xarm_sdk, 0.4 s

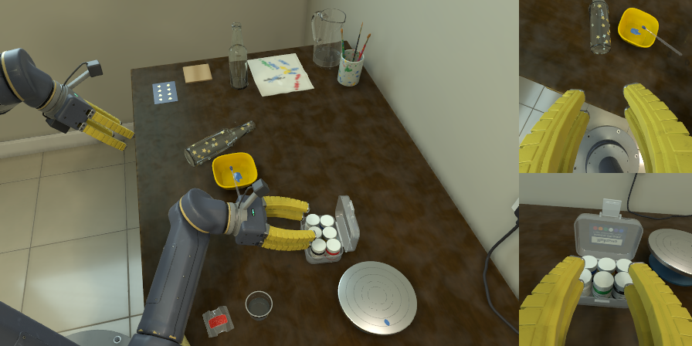R 594 -390 75, 70 -65 -31, -68 -73 0, 50. L 455 23 183, 53 -26 -81, -16 -97 20, 44. Camera 144 -645 832, 50 43 -76, 65 -76 0
right.set_servo_cartesian([593.7, -389.8, 74.5, 179.9, -72.0, -42.7])
right.set_gripper_position(386)
left.set_servo_cartesian([455.1, 23.3, 183.2, 166.1, -33.4, -1.8])
left.set_gripper_position(337)

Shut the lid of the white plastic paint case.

right.set_servo_cartesian([619.5, -416.0, 145.4, 178.8, -60.7, -42.1])
right.set_gripper_position(325)
left.set_servo_cartesian([455.1, 23.3, 183.2, 166.2, -33.5, -1.8])
left.set_gripper_position(327)
